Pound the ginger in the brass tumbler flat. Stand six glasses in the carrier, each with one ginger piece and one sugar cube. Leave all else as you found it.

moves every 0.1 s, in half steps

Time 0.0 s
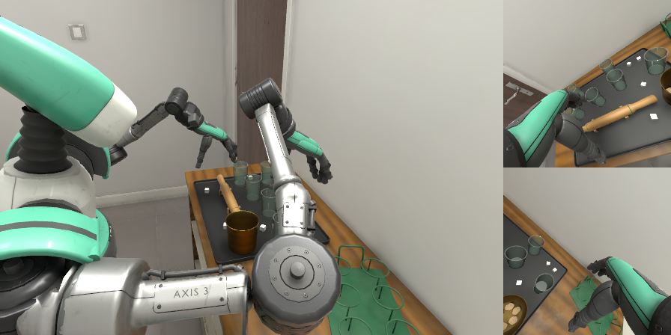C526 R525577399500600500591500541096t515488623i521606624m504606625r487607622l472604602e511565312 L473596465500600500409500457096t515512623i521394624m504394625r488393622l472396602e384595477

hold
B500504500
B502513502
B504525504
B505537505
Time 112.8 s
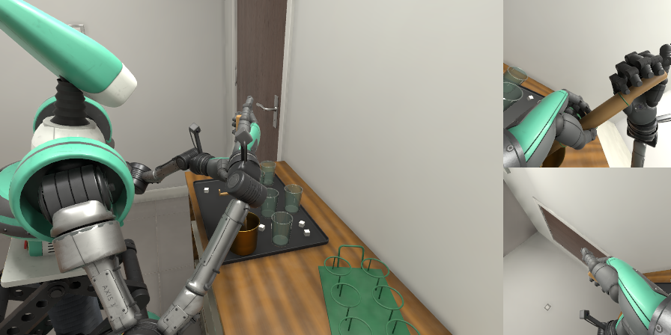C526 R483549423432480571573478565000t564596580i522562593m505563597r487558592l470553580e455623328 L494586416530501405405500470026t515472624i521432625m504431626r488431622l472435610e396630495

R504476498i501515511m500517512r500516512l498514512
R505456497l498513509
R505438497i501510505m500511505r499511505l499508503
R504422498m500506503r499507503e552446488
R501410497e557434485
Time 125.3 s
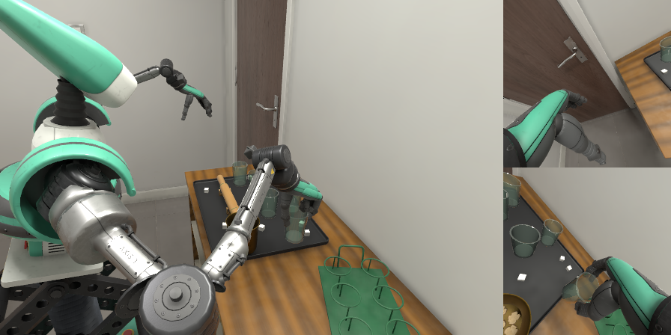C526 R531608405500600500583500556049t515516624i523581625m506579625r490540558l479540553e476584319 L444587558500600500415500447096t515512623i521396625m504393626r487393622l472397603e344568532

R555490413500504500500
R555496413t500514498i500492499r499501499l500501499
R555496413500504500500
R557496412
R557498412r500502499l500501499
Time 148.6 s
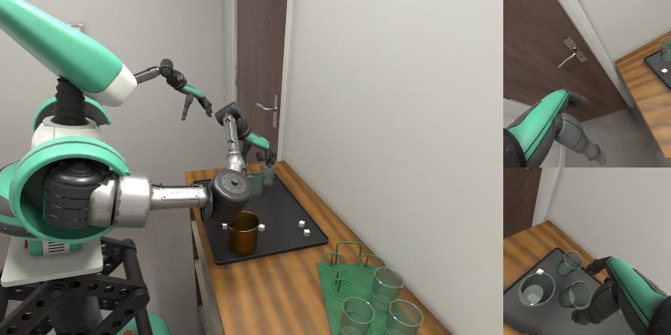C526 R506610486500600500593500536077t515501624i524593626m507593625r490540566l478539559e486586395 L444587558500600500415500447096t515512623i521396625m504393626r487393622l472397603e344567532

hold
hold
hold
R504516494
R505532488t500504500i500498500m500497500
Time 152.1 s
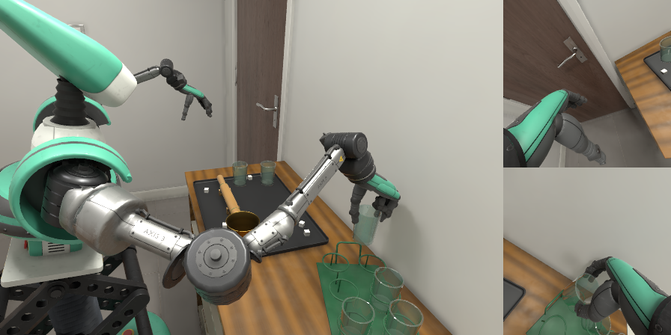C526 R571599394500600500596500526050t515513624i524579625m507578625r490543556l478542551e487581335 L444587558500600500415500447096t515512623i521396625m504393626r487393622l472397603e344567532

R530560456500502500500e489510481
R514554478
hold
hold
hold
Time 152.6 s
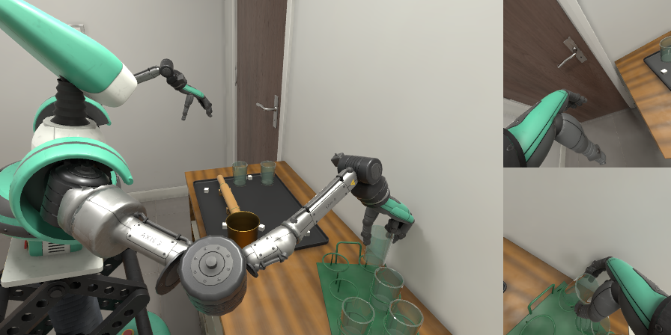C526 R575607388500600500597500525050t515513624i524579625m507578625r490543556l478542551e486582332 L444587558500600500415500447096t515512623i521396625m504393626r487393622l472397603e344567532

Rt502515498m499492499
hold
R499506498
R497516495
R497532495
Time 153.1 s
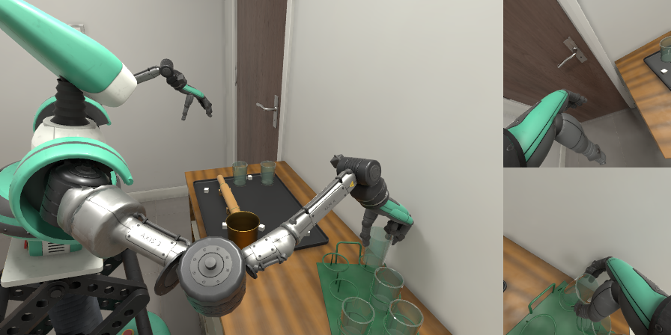C526 R575609387500600500597500525050t516513624i524579625m506578626r490543556l478542551e485583332 L444587558500600500415500447096t515512623i521396625m504393626r487393622l472397603e344567532

R500548496
R499552498
R499540498
R498522501t500508499i500496499m500496499
R498510501t500501500i500501500m500501500
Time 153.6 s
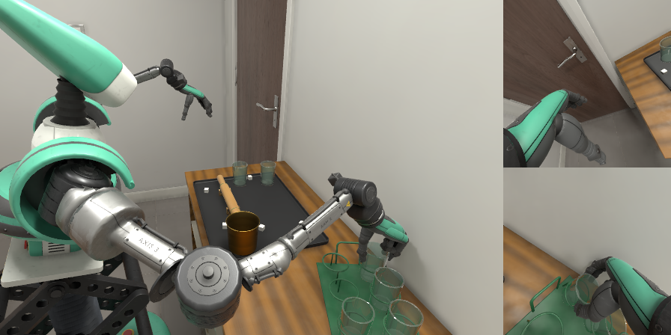C526 R575620387500600500597500525050t515513624i524578625m506577625r490543556l478542551e484586330 L444587558500600500415500447096t515512623i521396625m504393626r487393622l472397603e344567532

Rt500499500
Rt500499500i500502500m500502500
Rt500498500i500502500m500502500
Rt500498500i500503500m500503500
Rt500493500i500508500m500509500r500498504l501498502
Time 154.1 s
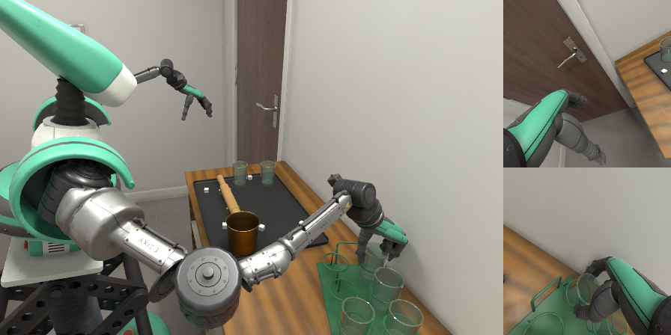C526 R575620387500600500597500525056t515510624i524582625m506581625r490543556l478542551e484586330 L444587558500600500415500447096t515512623i521396625m504393626r487393622l472397603e344567532

R500478500t500495500r500499504l500499502
R500436500i500504500m500505500r500498507l500499504
R496404506l500499503
R490400520500498500500r500500503l501498504
R479422544500496500500t500496500i500504500m500504500r500500502l501499503
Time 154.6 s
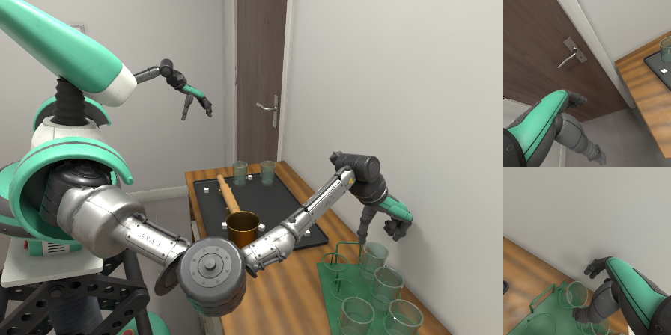C526 R574604389500600500597500526068t515505624i524588625m506588625r490541563l478540556e486582333 L444587558500600500415500447096t515512623i521396625m504393626r487393622l472397603e344567532

R465458570500496500500r500500502l501499503e515488526
R455490591500494500500e513498527
R453504599500494500500r500500501l500500502e514506533
R452508597500494500500e515510539
R452508597500494500500e513510545
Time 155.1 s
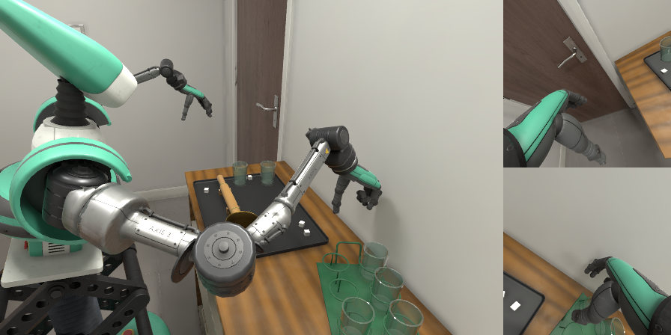C526 R563600411500600500595500530076t515501624i524592625m506592625r490541566l478539559e490582341 L444587558500600500415500447096t515512623i521396625m504393626r487393622l472397603e344568532

R452508597500494500500e513508549
R452510597500494500500e513506554
R452508597500492500500
R453506599500492500500
R453508599501494502500
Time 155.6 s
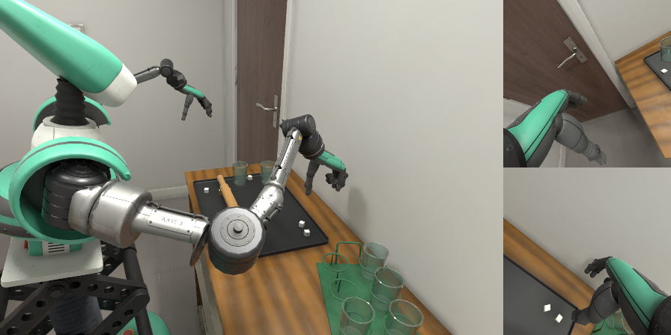C526 R550602437500600500593500536076t515501624i524592625m506592625r490541566l478539560e493584355 L444587558500600500415500447096t515512623i521396625m504393626r487393622l472397603e344567532

R452508597501494502500
R452508597500494500500
R452508597502494499500e500496569
R452508597502494499500
R452508597500494500500
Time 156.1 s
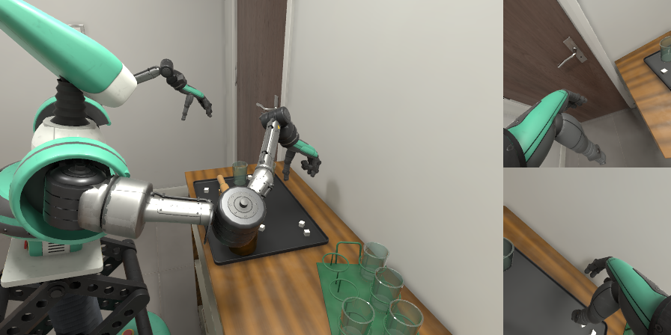C526 R537605463500600500591500541076t515501624i524592625m506592625r490541566l478539560e493584374 L444587558500600500415500447096t515512623i521396625m504393626r487393622l472397603e344568532

R452506597500494500500
R452508597502494499500
R452508597502494499500
R453508596500494500500
R453510596500494500500e465480579
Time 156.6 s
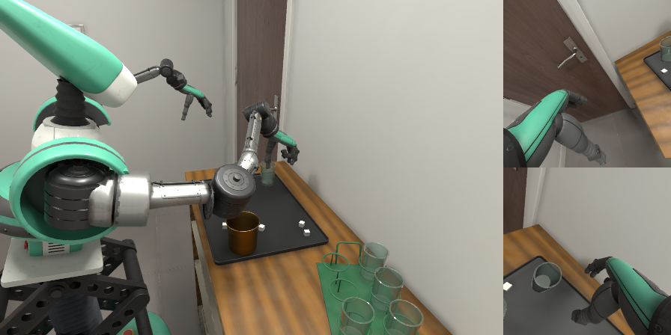C526 R525607488499600500589501546076t515501624i524592625m506592625r490541566l478539560e487582396 L444587558500600500415500447096t515512623i521396625m504393626r487393622l472397603e344568532

R453516596502492499500e460478577
R462516577e465480560
R481508538
hold
R501498497
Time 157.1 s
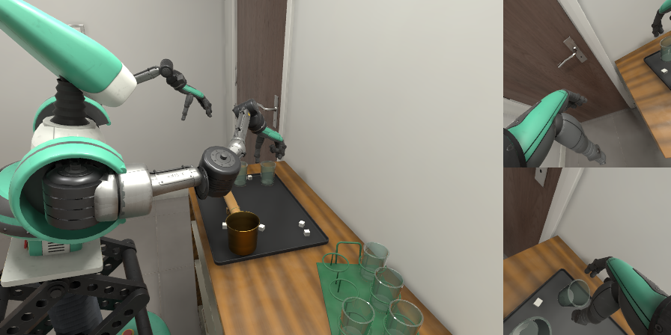C526 R517610504500600500587500549076t515501624i524592625m506592625r490541566l478539560e480578409 L444587558500600500415500447096t515512623i521396625m504393626r487393622l472397603e344567532

hold
R500506500
R504522498e504500494
R505536497t500506500i500495500m500495500e506498490
R505540497t500512500i500489500m500489500e507498492
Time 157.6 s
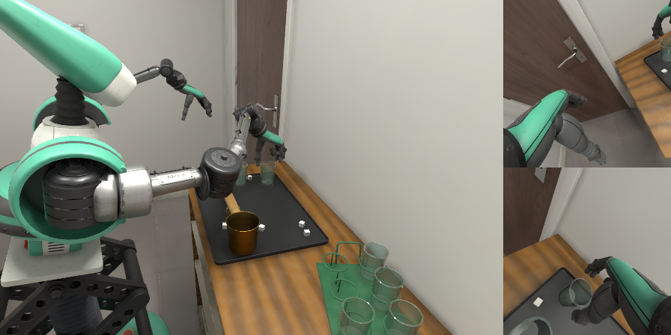C526 R518614504500600500587500549074t515503624i524591625m506591625r490541566l478539560e481578408 L444587558500600500415500447096t515512623i521396625m504393626r487393622l472397603e344567532

R501538497t500513500i500488500m500488500e505502493
R500526500t500501500i500499500m500499500
R500514500t500504500i499500500m500500499l501500499
Rt500511499i499495500m500495499r500500497l501500497
Rt501516499i499491500m500492499
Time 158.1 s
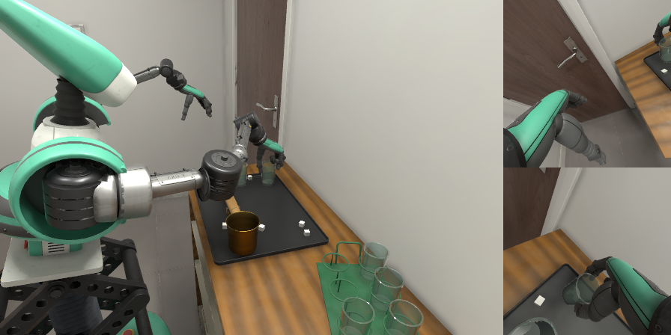C526 R518620503500600500587500549052t515515624i523582625m506581625r490541565l479539558e481579407 L444587558500600500415500447096t515512623i521396625m504393626r487393622l472397603e344567532

Ri500493499r500500497l501500497
Rt501514498i500491499m500493499r500500497l501501497
R504492480
R514478442i499491499m500493499r500500497l500500498
R524468408500498500500l500500498
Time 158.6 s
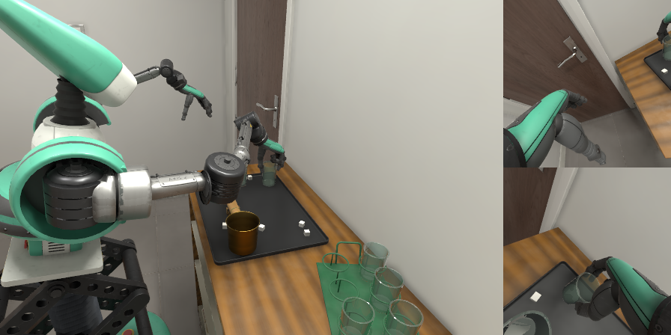C526 R519618498500600500587500549049t515516624i524580625m506579625r490540560l479540554e484579401 L444587558500600500415500447096t515512623i521396625m504393626r487393622l472397603e344567532

R527472391r500501497l500500498e547500395
R525480388e539500392
R525484388e528502393
R526486389r500501498l500501499e517504394
R528484388e509500395
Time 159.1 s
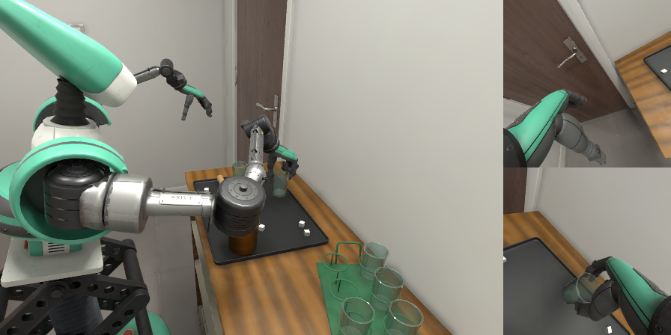C526 R526613470500600501587499550049t515516624i524580625m506579625r490542557l479540552e493580373 L444587558500600500415500447096t515512623i521396625m504393626r487393622l472397603e344567532

R527486387e503498396
R527486387
R527484387498498501500r500501499l500501500
R527484387
R528486388
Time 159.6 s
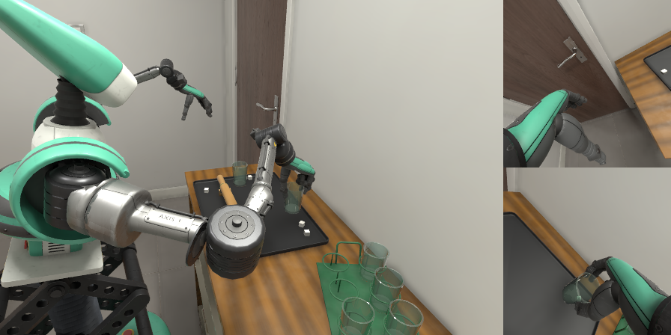C526 R534610440500600500586500550049t515516624i524580625m506579625r490543556l478541551e492580346 L444587558500600500415500447096t515512623i521396625m504393626r487393622l472397603e344567532

R526486389
R526486389e464482413
R526486389e460478417
R526486389e456480424
R528486388e452482430
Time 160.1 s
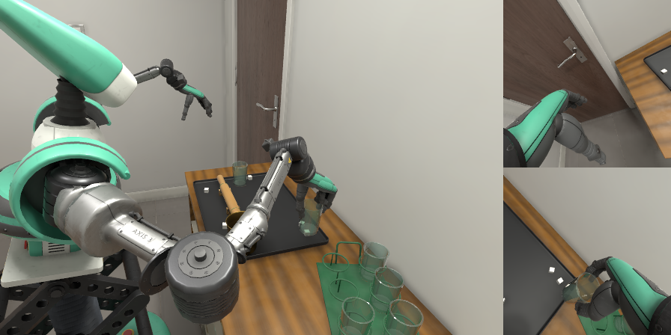C526 R541606411500600500586500550049t515516624i524580625m506579625r490543556l478542551e482576324 L444587558500600500415500447096t515512623i521396625m504393626r487393622l472397603e344567532

R528486388
R526486389498498501500
R526486389
R526490389
R525500392
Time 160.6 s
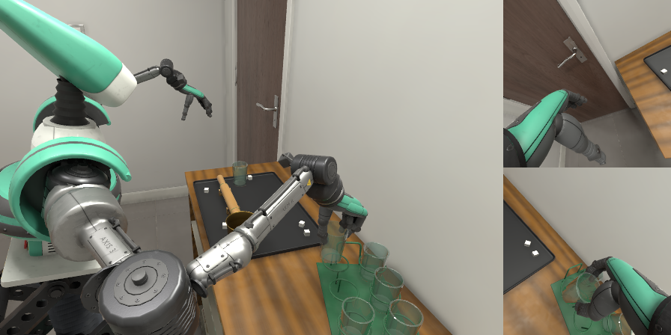C526 R548603382500600500586500551049t515516624i524580625m506579625r490543556l478542551e469571309 L444587558500600500415500447096t515512623i521396625m504393626r487393622l472397603e344567532

R523520402
R519528424
R510518462
R502504490
hold
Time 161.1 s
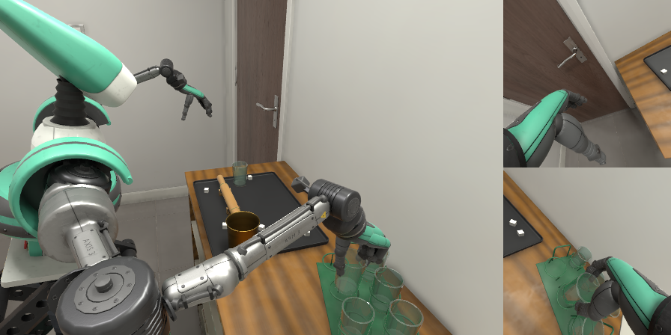C526 R552607366500600500586500551049t515516624i524580625m506579625r490543556l478542551e463569305 L444587558500600500415500447096t515512623i521396625m504393626r487393622l472397603e344567532

hold
hold
R499510503
R499524503
R499544503
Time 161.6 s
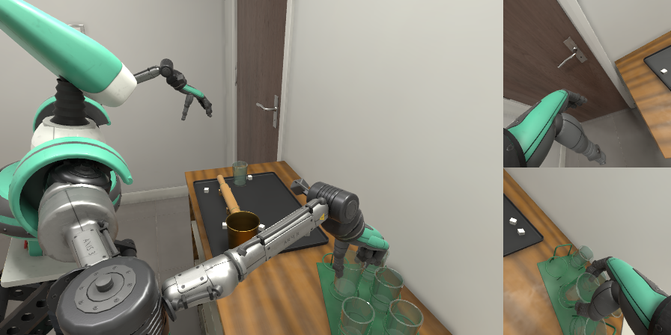C526 R552610366500600500586500551049t515516624i524580625m506579625r490543556l478542551e463569305 L444587558500600500415500447096t515512623i521396625m504393626r487393622l472397603e344567532

R500552500
R500546500
R500532500t502511499i499494500m500495499
R498516501t501504500i500498500m500499500
R498506501t500501500i500501500m500501500
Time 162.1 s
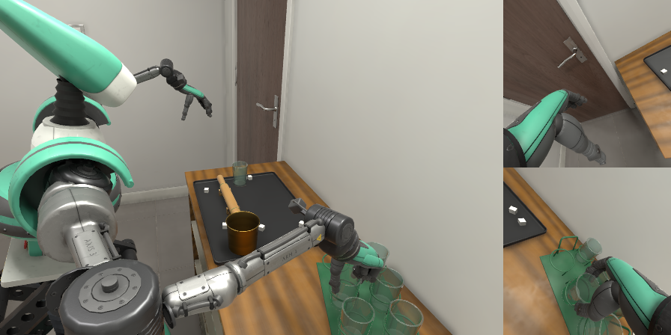C526 R552620366500600500586500551050t515514624i524580626m506578625r490543556l478542551e463569304 L444587558500600500415500447096t515512623i521396625m504393626r487393622l472397603e344567532

Rt500499500i500502500m500502500
Rt500499500i500502500m500502500
Rt500498500i500503500m500503500
Rt500494500i500506500m500506500r500499501l500499501
R499496503t500497500i500502500m500502500r500499502l500500502
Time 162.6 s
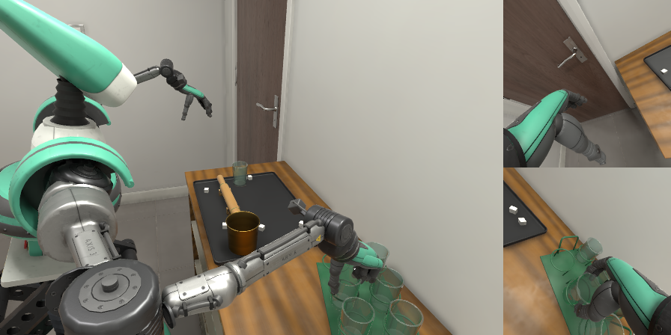C526 R552620366500600500586500551058t515511625i524585626m506583625r490543556l478541551e463570304 L444587558500600500415500447096t515512623i521396625m504393626r487393622l472397603e344567532

R493472517t500494500i500505500m500506500r500498506l500499503
R484446539500498500500t500492500i500507500m500508500r500499504
R470452566i500506500l501498504
R459478589500498500500r500500502
R456494602l501499503
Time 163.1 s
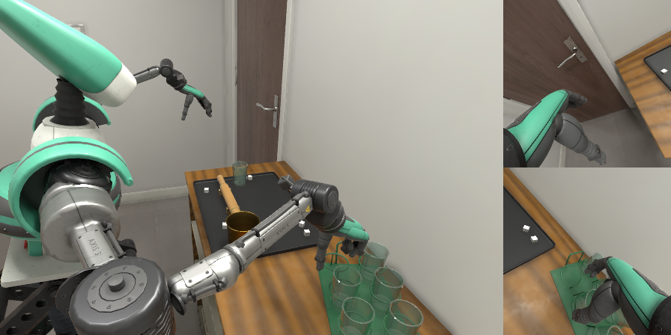C526 R546612379500600500585500552075t515502625i524592626m506592625r490541561l478539556e466571307 L444587558500600500415500447096t515512623i521396625m504393626r487393622l472397603e344567532

R455496604500496500500r500500502
R454496602r500500502l500500502e539516534
R454496602r500500502e542514540
R454494602502498499500r500500502e546512549
R452496603
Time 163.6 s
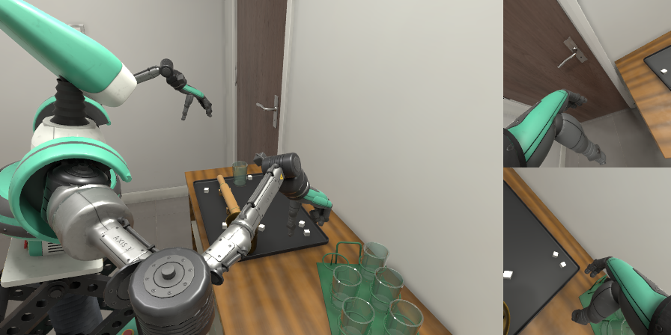C526 R534611406500600500584500554076t515501624i524592626m506592625r490541565l478539559e477575317 L444587558500600500415500447096t515512623i521396625m504393626r487393622l472397603e344567532

R452496603500498500500r500500501
R455494604500496500500
R454496602
R453496601
R454496602500498500500
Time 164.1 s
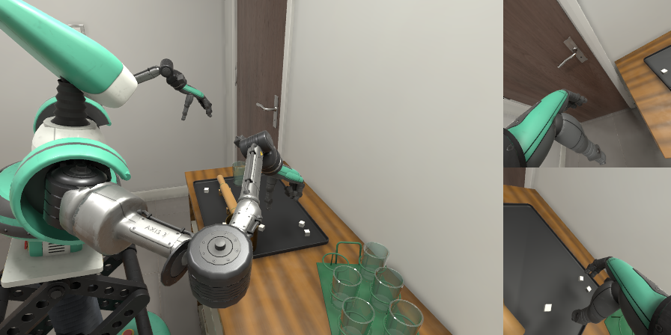C526 R521610434500600500583500556076t515501624i524592626m506592625r490541565l478539559e489580337 L444587558500600500415500447096t515512623i521396625m504393626r487393622l472397603e344568532

R454496602e530504592
R452496603502496499500e522500596
R452494603e516498597
R454496602
R454496602500498500500
